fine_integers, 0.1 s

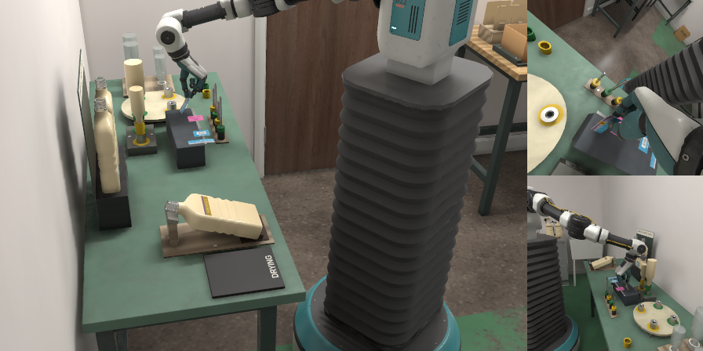R 200 -673 137, 21 -13 -97, -82 52 -24, 0, tips 15 40 123, 17 52 125, 6 44 67, -10 42 59, -22 40 54. Base. Camera 1414 731 987, -63 -56 -53, -67 74 1
20006,-67325,13694,-14458,26330,-3200,0,1497,3974,12343,1660,5245,12453,638,4368,6700,-964,4158,5924,-2167,4009,5403,0,0,0

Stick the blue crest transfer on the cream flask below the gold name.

20491,-67575,15332,-14453,26333,-3193,0,1517,4187,12290,1653,4992,12360,632,4360,6709,-969,4153,5937,-2145,4010,5398,10,14,1
